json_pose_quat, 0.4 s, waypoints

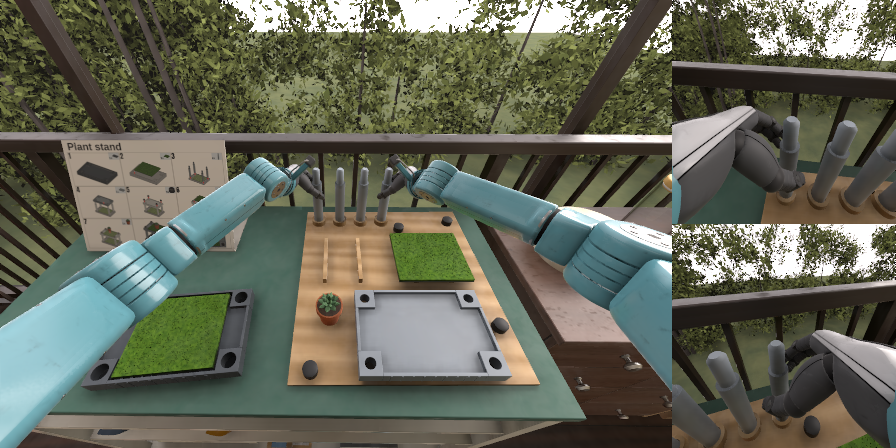R 725 -143 138, 38 55 -74, 82 -57 -1, 50, tips 15 14 124, 24 79 125, 6 79 125. L 725 55 138, 28 -61 -74, -91 -42 0, 49, tips 15 -15 124, 24 -79 125, 6 -79 125. Base. Head 0 44. Camera 139 0 560, 72 0 -69, 0 -100 0
{"right": {"position": [0.725, -0.143, 0.138], "rotation": [0.170, -0.828, -0.431, -0.317], "gripper": 0.050, "thumb": [0.015, 0.014, 0.124], "index": [0.024, 0.079, 0.125], "middle": [0.006, 0.079, 0.125]}, "left": {"position": [0.725, 0.055, 0.138], "rotation": [0.195, 0.785, -0.504, 0.303], "gripper": 0.049, "thumb": [0.015, -0.015, 0.124], "index": [0.024, -0.079, 0.125], "middle": [0.006, -0.079, 0.125]}, "base": [0.000, 0.000, 0.000], "head": [0.000, 0.761]}

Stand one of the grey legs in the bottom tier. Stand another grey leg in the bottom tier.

{"right": {"position": [0.725, -0.143, 0.139], "gripper": 0.046, "thumb": [0.015, 0.018, 0.124], "index": [0.024, 0.077, 0.125], "middle": [0.006, 0.076, 0.125]}, "left": {"position": [0.727, 0.057, 0.138], "rotation": [0.194, 0.785, -0.504, 0.303], "gripper": 0.045, "thumb": [0.016, -0.019, 0.124], "index": [0.024, -0.076, 0.125], "middle": [0.006, -0.077, 0.125]}, "head": [0.010, 0.764]}
